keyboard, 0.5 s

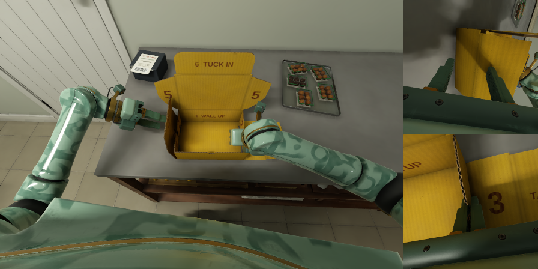R 141 516 281, 0 87 49, 100 0 0, 3. L -135 454 299, 81 58 9, 59 -80 -14, 56. Base. Head 8 61. Camera 535, 0 87 49, 100 0 0

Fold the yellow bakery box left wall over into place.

R> x3 L> d51 r5 s1 i8 q3 j9
